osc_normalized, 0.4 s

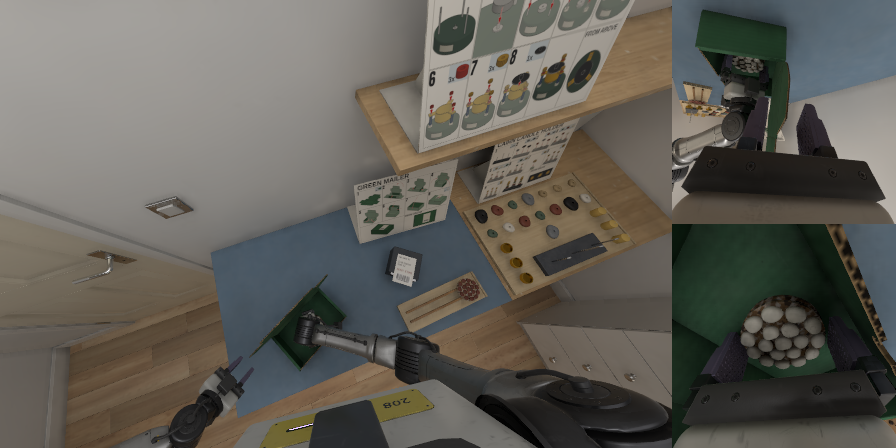R 176 89 26, 0 0 -100, -100 -9 0, 94. L 114 292 201, 45 -44 -78, 77 63 9, 36. Base. Head -12 69. Camera 215 -11 974, 35 -7 -93, -20 -98 0

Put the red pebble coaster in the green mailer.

[-0.010, -0.014, 0.240, 0.000, 0.000, 0.000, -1.00, 0.000, 0.000, 0.000, 0.000, 0.000, 0.000, 0.24, 0.000, 0.000, 0.000, 0.000, 0.000]
